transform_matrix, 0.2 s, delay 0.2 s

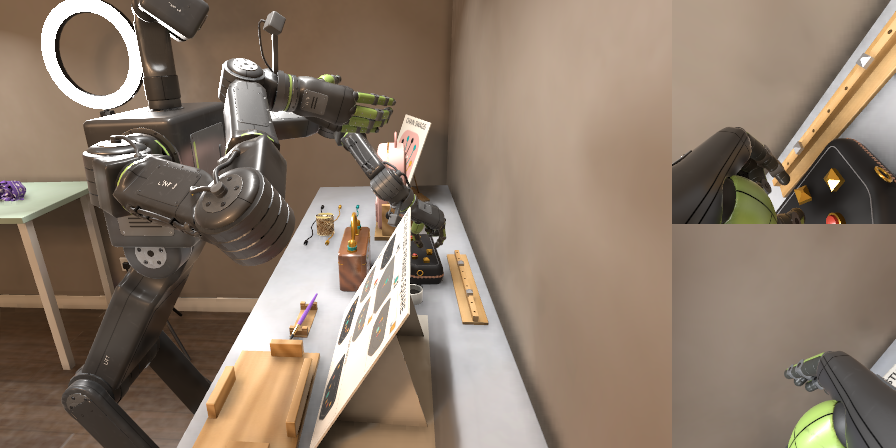R 412 -20 509, 45 89 -2, 82 -43 -38, 96, tips 15 -12 123, 21 106 124, 4 106 125, -13 107 122, -28 104 102. L 556 269 89, 2 40 -92, -100 1 -1, 15, tips 15 -26 124, 15 -67 125, 6 -44 74, -10 -41 66, -22 -39 60. Base. Camera 476 -870 577, -14 93 -35, 99 13 -5
right matrix: 0.346 0.821 0.455 0.412 -0.160 -0.426 0.891 -0.020 0.924 -0.381 -0.016 0.509; gripper: 0.096; thumb: 0.015 -0.012 0.123; index: 0.021 0.106 0.124; middle: 0.004 0.106 0.125; ring: -0.013 0.107 0.122; little: -0.028 0.104 0.102
left matrix: -0.003 -1.000 0.016 0.556 -0.916 0.009 0.400 0.269 -0.400 -0.013 -0.916 0.089; gripper: 0.015; thumb: 0.015 -0.026 0.124; index: 0.015 -0.067 0.125; middle: 0.006 -0.044 0.074; ring: -0.010 -0.041 0.066; little: -0.022 -0.039 0.060
base: 0.000 0.000 0.000

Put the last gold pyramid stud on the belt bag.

right matrix: 0.346 0.821 0.454 0.412 -0.161 -0.425 0.891 -0.021 0.924 -0.381 -0.015 0.508
left matrix: -0.015 -1.000 0.019 0.555 -0.805 0.024 0.592 0.267 -0.593 -0.006 -0.805 0.087; thumb: 0.015 -0.025 0.124; ring: -0.010 -0.041 0.065; little: -0.021 -0.039 0.060
